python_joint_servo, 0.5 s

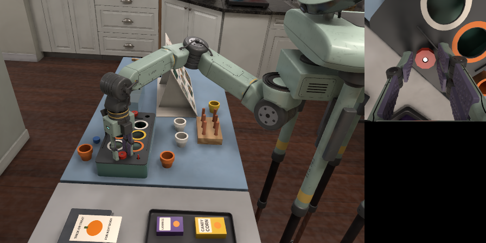R joints 42 107 -90 99 -74 87 98, 731 77 90, 0 0 -100, -66 -75 0, 36. Torso joints 604. Base. Camera 547 804 710, -1 -83 -55, -100 -2 5
arm.servo_j([0.736, 1.864, -1.579, 1.737, -1.285, 1.516, 1.719])
arm.gripper.move(0.036)
torso.move(0.604)
base.move(0.000, 0.000, 0.000)

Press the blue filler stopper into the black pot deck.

arm.servo_j([0.746, 1.886, -1.526, 1.652, -1.255, 1.589, 1.625])
arm.gripper.move(0.042)
torso.move(0.603)
